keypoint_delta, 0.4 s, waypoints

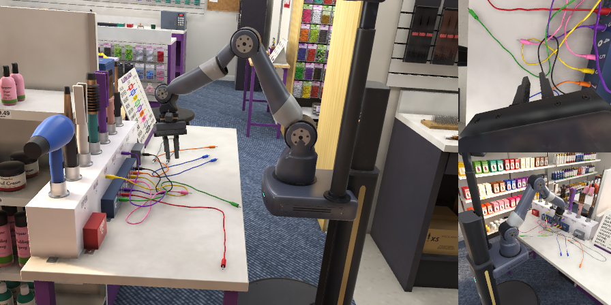R -167 554 1422, 15 94 -31, -90 1 -43, 22. Base. Camera 661, 2 35 94, 100 -7 0

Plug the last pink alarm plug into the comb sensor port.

R505521421519499557558499518 B500500500
